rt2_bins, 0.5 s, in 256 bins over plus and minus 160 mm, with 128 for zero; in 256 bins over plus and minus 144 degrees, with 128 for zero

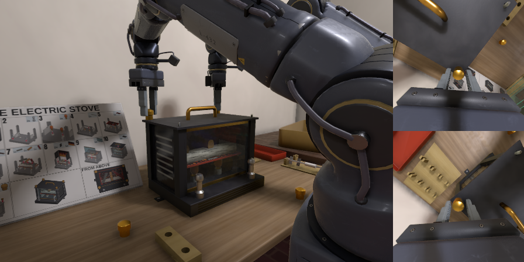R 623 -110 246, 0 0 -100, -79 61 0, 36. L 626 172 247, 0 0 -100, -47 88 0, 36. Base. Camera -1 492 311, 77 -62 -18, -63 -78 -1

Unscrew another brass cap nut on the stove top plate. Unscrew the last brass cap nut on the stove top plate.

0 129 128 128 128 128 120 255 128 128 128 128 128 120 254 128 128 128
